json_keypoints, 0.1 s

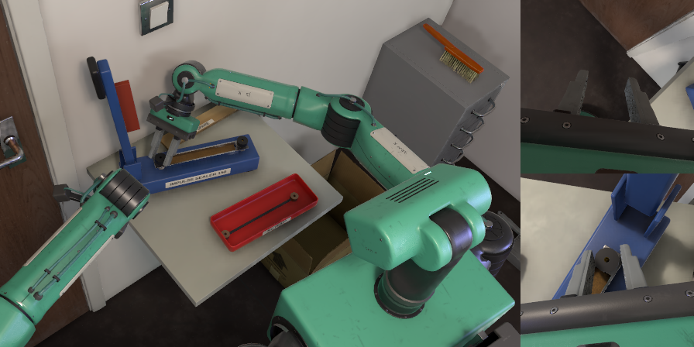R 683 101 94, -29 51 -81, 87 50 0, 32. L 511 345 177, 30 29 -91, 69 -72 0, 46. Base. Camera -94 466 1216, 45 -40 -80, -53 -84 12
{"right": {"points": [717.2, 39.7, 191.4, 660.4, 88.3, 94.1, 705.2, 113.8, 94.3]}, "left": {"points": [474.9, 309.3, 286.3, 533.6, 320.9, 177.2, 487.9, 368.2, 177.5]}, "base": [0.0, 0.0, 0.000]}

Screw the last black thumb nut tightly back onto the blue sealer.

{"right": {"points": [704.0, 34.9, 192.2, 663.4, 94.2, 94.0, 701.8, 107.1, 94.3]}, "left": {"points": [474.9, 309.3, 286.3, 533.5, 321.0, 177.1, 487.8, 368.3, 177.5]}, "base": [-0.1, 0.0, 0.000]}
